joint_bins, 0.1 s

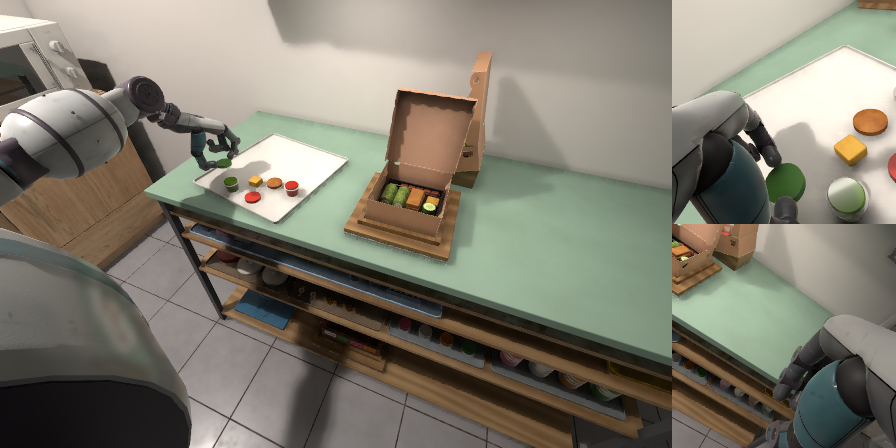R joints 149 81 -97 141 -96 70 -138, 522 -250 292, 1 0 -100, 93 38 1, 22, tips 21 36 153, 30 80 154, 6 79 154. L joints -8 69 47 83 95 -58 -19, 532 819 56, 5 -18 -98, -99 -11 -3, 21, tips 24 -29 133, 25 -86 135, 9 -55 81. Torso joints 365. Base. Head 44 44. Camera 216 57 539, 52 50 -69, 69 -72 0

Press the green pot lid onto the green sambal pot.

128 128 128 128 128 128 128 48 128 128 128 128 128 128 128 128 128 128 125 130 130 131 124 128 37 128 128 128 128 128 128 128 128 128 128 128 128 128 128 128
